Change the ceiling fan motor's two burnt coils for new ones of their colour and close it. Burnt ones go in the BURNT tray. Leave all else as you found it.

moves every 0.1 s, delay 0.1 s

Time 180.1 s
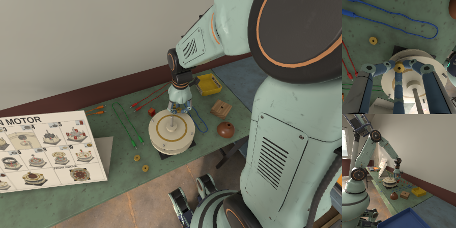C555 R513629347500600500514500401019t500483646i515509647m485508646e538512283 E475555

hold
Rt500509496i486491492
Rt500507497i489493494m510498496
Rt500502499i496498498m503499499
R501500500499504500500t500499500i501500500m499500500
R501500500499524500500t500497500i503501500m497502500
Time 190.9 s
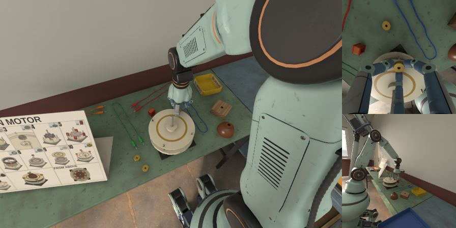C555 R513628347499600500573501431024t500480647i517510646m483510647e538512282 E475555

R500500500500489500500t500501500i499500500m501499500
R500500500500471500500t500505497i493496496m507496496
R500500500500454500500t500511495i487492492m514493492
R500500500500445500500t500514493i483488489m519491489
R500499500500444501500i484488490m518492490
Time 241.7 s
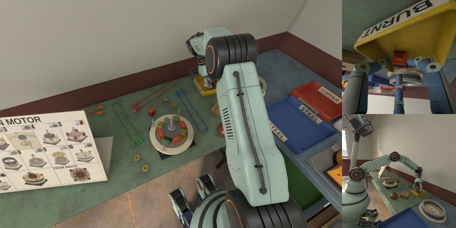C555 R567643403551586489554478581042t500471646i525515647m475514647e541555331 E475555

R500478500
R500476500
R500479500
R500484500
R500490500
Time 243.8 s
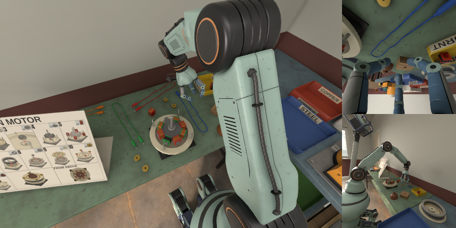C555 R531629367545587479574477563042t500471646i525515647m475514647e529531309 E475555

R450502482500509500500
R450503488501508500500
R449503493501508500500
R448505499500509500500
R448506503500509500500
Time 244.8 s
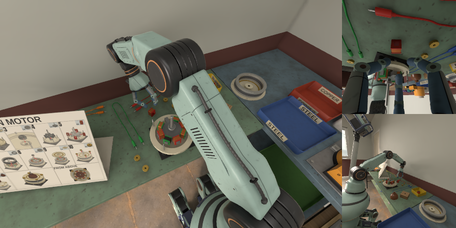C555 R480633361539587469588475540042t500471646i525515647m475514647e505551314 E475555

R498500500500500500500
hold
hold
hold
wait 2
R502503499
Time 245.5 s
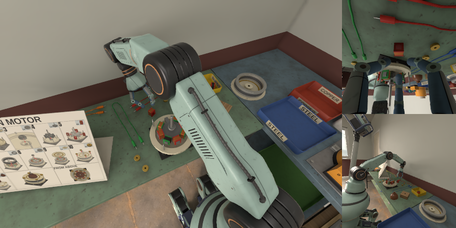C555 R478633361538587468589475539042t500471646i525515647m475514647e504553315 E475555

R504506497
R506510495
R507515494500499500500
R505518495
R503517497
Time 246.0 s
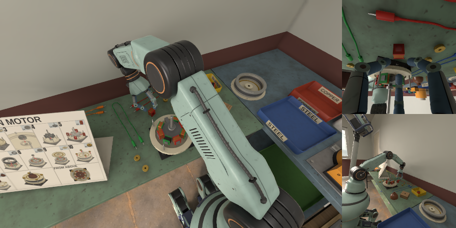C555 R480639359539587469588475540042t500471646i525515647m475514647e505551314 E475555

R501516499
R500513500
R500508500
R500505500
hold
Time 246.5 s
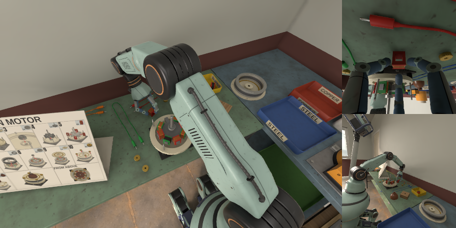C555 R481646358539587469588475540042t500471646i525515647m475514647e504554315 E475555

hold
hold
Rt500507500i493496500m509495500
hold
hold
Rt500503500i496497500
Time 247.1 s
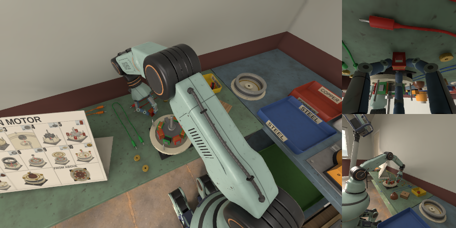C555 R481646358538587469588475540031t500476647i521513647m481511647e504554316 E475555

Rt500504500i494495499
Rt500505499i493493498
Rt500506498i492492496
Rt500507497i491490495
Rt500507496i491489493
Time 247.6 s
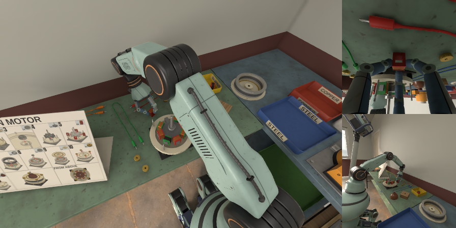C555 R481646358538587469588475540027t500476647i519512648m484509647e504554316 E475555

Rt500508495i491488492
hold
hold
R500498500
R500496500
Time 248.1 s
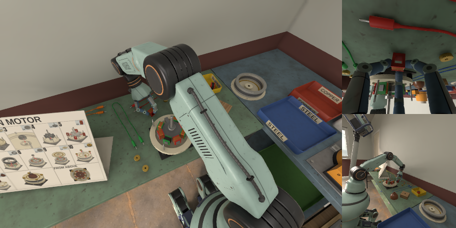C555 R481646358539587469588475540027t500475646i517511645m484509647e504554316 E475555

R500491500
R500485500
R502477499500501500500
R505471497500504501500
R511467493501509501500
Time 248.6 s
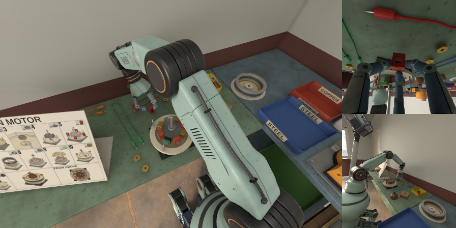C555 R481638358538587468589475538027t500475646i517511645m484509647e506550314 E475555

R518465489501513501500
R525465485500519501500
R528469483499522501500
R526480483499520501500
R520493486498515500500
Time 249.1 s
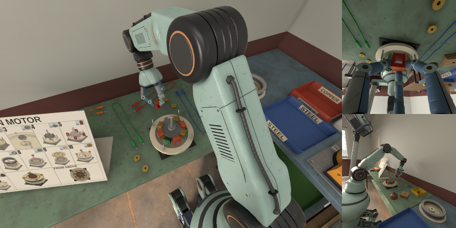C555 R492620350524588459597478509027t500475646i517511645m484509647e518534307 E475555

R512504491498509500500
R506512495
R502513497
R501509498
R500504499
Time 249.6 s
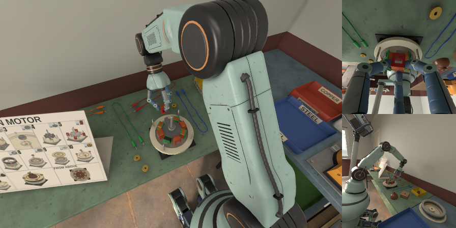C555 R497624346519587455598478498027t500475646i517511645m484509647e523530305 E475555

hold
hold
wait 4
R500504500500500501500
R501508500500499502500
R501514500499498504500
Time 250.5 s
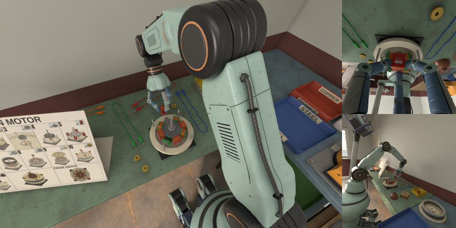C555 R497625346518588455598479498027t500475646i517511645m484509647e522530306 E475555

R501518500499498505500
R501518500500498503500
R501515499500499502500
R502510496
R503505494
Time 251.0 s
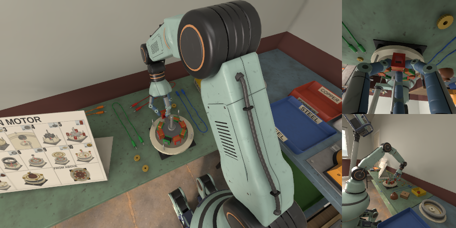C555 R498634346514588455599485502027t500475646i517511645m484509647e522532308 E475555

R503502492
R504501491
R504500491
R504499491
R504499492
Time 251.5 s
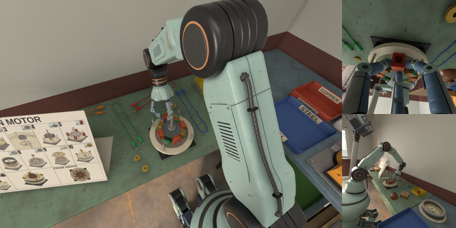C555 R499635341514588455599485501027t500475646i517511645m484509647e523530306 E475555

R504500492
R503500494
R502499496
hold
R500500499
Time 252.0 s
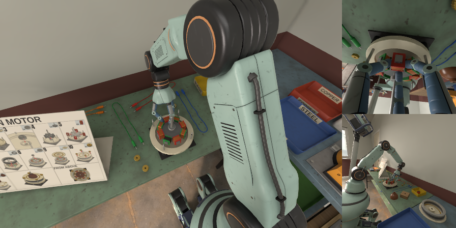C555 R501635338514588455599485501027t500475646i517511645m484509647e524528304 E475555

hold
hold
Rt500498501i507504500
Rt500497501i513507499
Rt500496501i514508498
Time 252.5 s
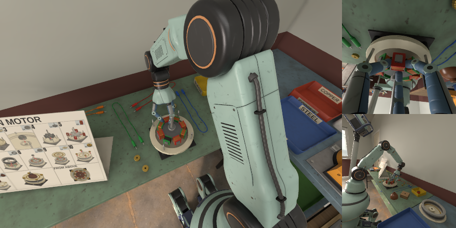C555 R501635338514588455599485501029t500474647i519512645m484509647e524528304 E475555

Rt500497501
Rt500499500i500500501
Rt500502499i495497501
Rt500504499i493496501
Rt500503499
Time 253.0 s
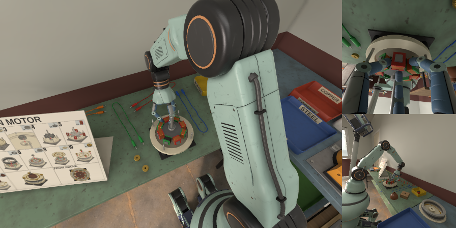C555 R501635337514588455599485501036t500473647i527516645m484509647e524528304 E475555

Rt500501500i497498501
hold
Rt500499500
hold
Rt500499500
R500499500
R500496500
R500492500t500501500
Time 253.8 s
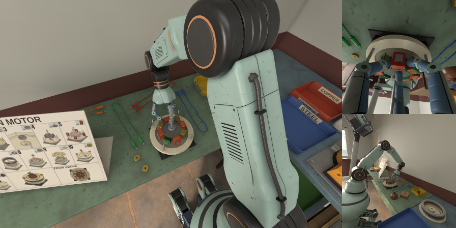C555 R501635337514588455599485501033t500473647i523514646m484509647e524528304 E475555

R500489501i500499501
R499486503
R498483505
R497482506
R497483505
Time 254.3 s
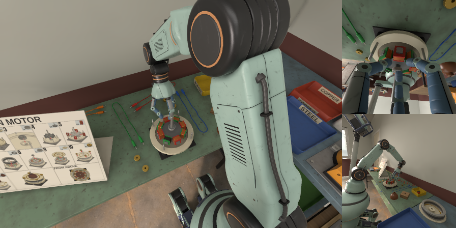C555 R500627339514588455599485501032t500474646i523513646m484509647e526526302 E475555

R498487504
R499492503
R499496502
hold
hold
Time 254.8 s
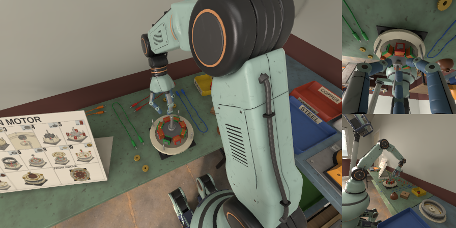C555 R500622341514588455599485501032t500474646i523513646m484509647e526525301 E475555

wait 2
R500496500500498500500t500496500i503502500m490506500
R500491499500496502500
R499482498501491506500i503502500
R499474496502483510500
R498468492504474514500
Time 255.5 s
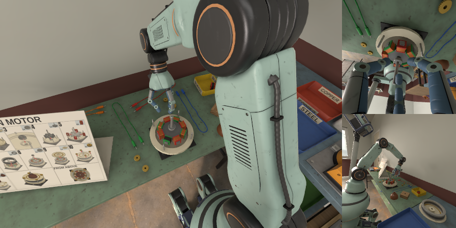C555 R499616340513590458599491512044t500470647i526515647m475515647e527523298 E475555

R497464488505466517500
R494469480505460518500
R491479473506458517500
R489490467507457515500
R488499462507456513500
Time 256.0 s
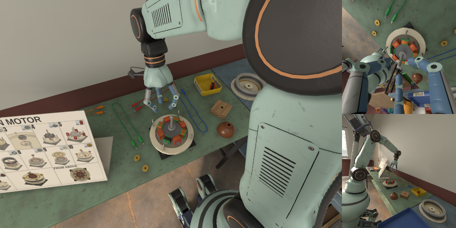C555 R496602330508597476567512573045t500470646i526515647m474515647e535511280 E475555

R488509462507456512500
R489517466508457510500
R491521471508461508500
R493521478507468505500
R495517485505476503500
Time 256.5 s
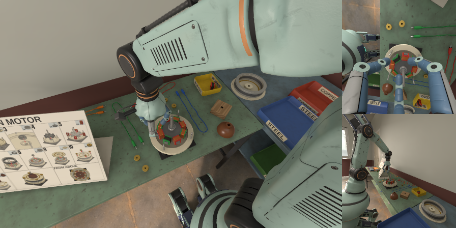C555 R489609313502600496492504600045t500470646i526515647m474515647e545506264 E475555

R497511491503485502500
R499505496
hold
R500500501500500500500
hold
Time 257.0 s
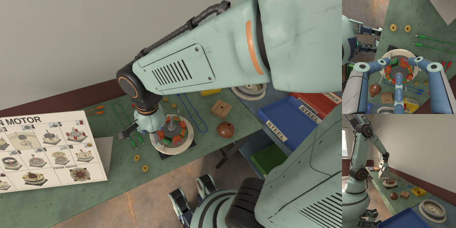C555 R488613309500600501474499596045t500470646i526515647m474515647e547506263 E475555

R500500500
hold
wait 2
R500504500t500504499i495497499m505497499
R500509500t500514495i482490493m518490493
R499517499t500506498i492495497m508495497
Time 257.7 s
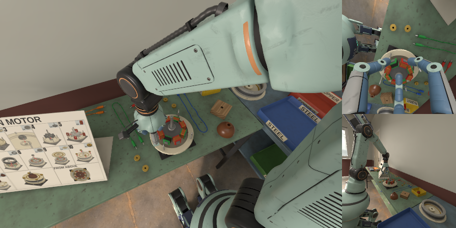C555 R488614309500600501473499596040t500472646i524514646m476514646e546506263 E475555

R499525499t500515495i481489491m519489491
R500530499t500493503i509505504m491505504
R500531500
R500527499t500489504
R499522500500501501500
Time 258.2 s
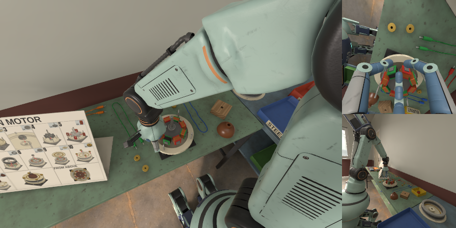C555 R488629309500600501473500596032t500475646i520512646m480512646e540507269 E475555

R498514502500504501500
R496509505500508500500
R492504510500515500500
R490501515500522500500
R489500520500527500500
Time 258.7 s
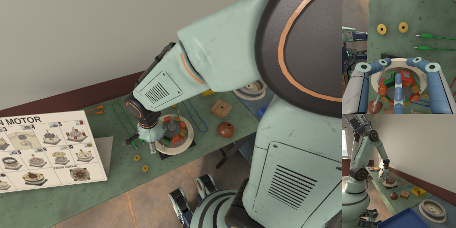C555 R486635311500600500487500599039t500472647i524514647m476512646e534510274 E475555

R489501524500531500500m499502500
R491501526500532500500m499503500
R494500527500533500500
R498500528501533500500m499504501
R502500528501534500500m499504501
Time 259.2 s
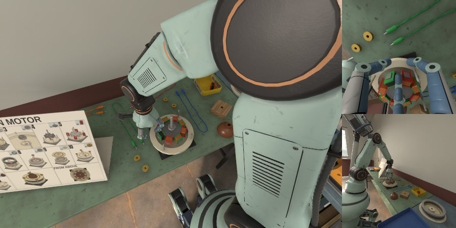C555 R481635326500600500549500587039t500472647i524514647m476513646e528513281 E475555

R505500527500533500500
R508500526500533500500m500501500
R512501524501533500500
R515500523501533500500
R518500521501534500500m500501500
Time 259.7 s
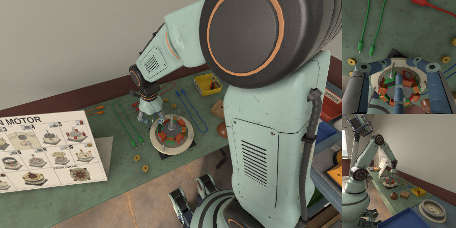C555 R486635340500600500592500540040t500472647i524514647m476514646e527516287 E475555

R520500518500533500500
R522500516500533500500
R523501513500532500500
R522500509500529499500
R522500506501527499500
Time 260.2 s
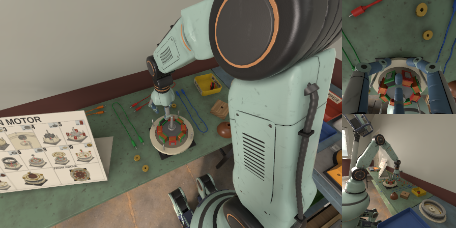C555 R497635349499600500598501478039t500472647i524514647m476513646e530517290 E475555

R519500504501522500500m500502501
R515500502500518500500
R510498501500512500500
R506496500500507499500
R502491500500502499500
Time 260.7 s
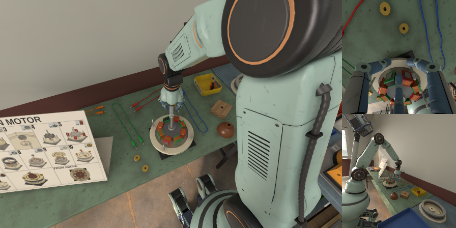C555 R505634350499600500584501446040t500472647i524514647m475514647e534516289 E475555

R499485500499498500500
R497478498496495499500
R496475497493492497500m500499499
R494478494489489496500
R491482491484486495500
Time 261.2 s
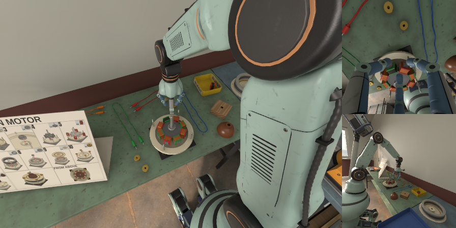C555 R504624349503600493588494453040t500472647i524514647m476515647e534514287 E475555

R489491489481484495500
R489501488480484496500
R491508488481485497500
R493512491483488498500
R495511494487492499500
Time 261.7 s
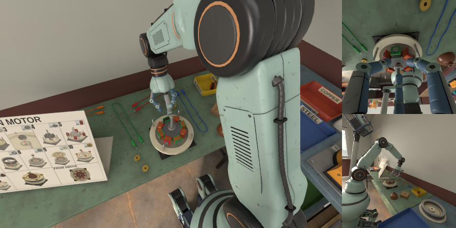C555 R500622342516591463596477485039t500472647i524514647m476514646e527522297 E475555

R497508497492495499500
R499504498
R499501499499499500500
hold
hold
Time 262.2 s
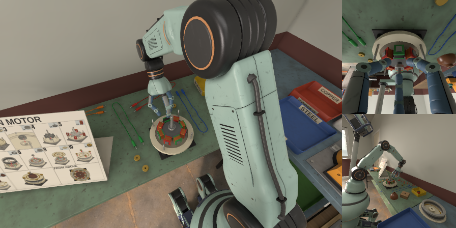C555 R498625340520587454597475494039t500472647i524514647m476514646e523528303 E475555

hold
Rm507495500
hold
hold
hold
hold
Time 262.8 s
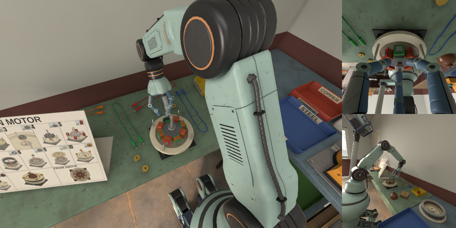C555 R498625340519587454597475494034t500472647i524514647m483509646e523528303 E475555

Rm501500500
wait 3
R501505499
R501510498500499500500
R501514497500498500500
R502516495500498500500
R503515494
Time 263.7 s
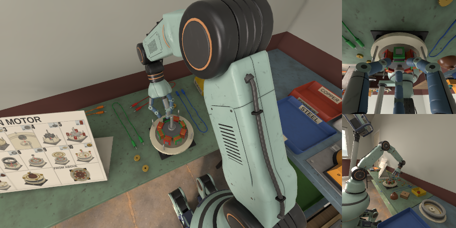C555 R499629339520587454597475496034t500472647i524514647m483509646e523529304 E475555

R502512495
R501508497
R501505499
hold
hold
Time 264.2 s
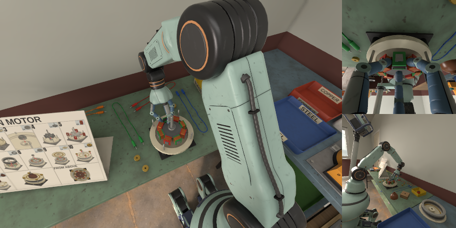C555 R500635337521587455597475497034t500472647i524514647m483509646e522530304 E475555

hold
Rt500505500i494497500
hold
Ri495497500
Rt500503499i496497499
Rt500505499i494495499
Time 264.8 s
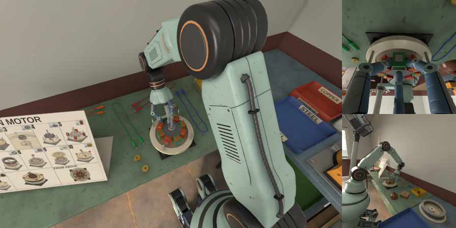C555 R500635337521587455597475497028t500476647i520512648m483509646e522530304 E475555

Rt500506499i493493498
Rt500507498i491492497
Rt500508497i490491495
Rt500509496i490490493
hold
R500500499
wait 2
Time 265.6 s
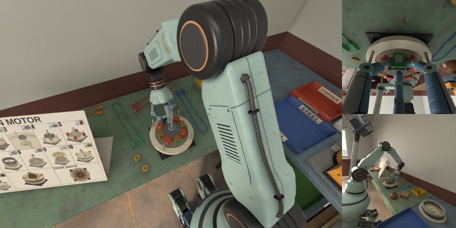C555 R500635337521587455597475497027t500477647i519512647m483509646e522530304 E475555

R500500501
R499500502
R498500505
R496500507
R496500509
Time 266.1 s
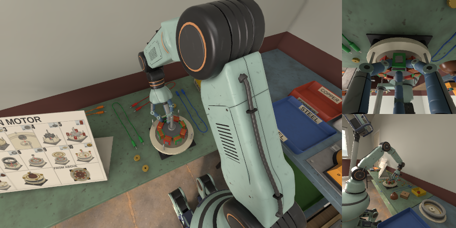C555 R499635339521587455597475497027t500477647i518512646m483509646e522530305 E475555

R495499509
R495499510
R494497511
R495490510
R496483508
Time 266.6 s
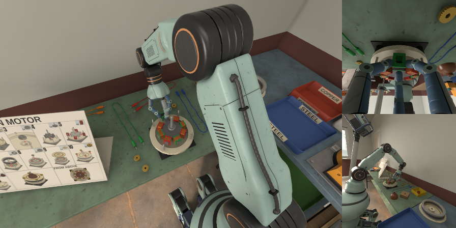C555 R497634344521587455597475497027t500477647i518512646m483509646e520534308 E475555

R499476507500499501500
R502472507501497501500
R509476511502494501500
R516483518502489502500
R525493525502484504500
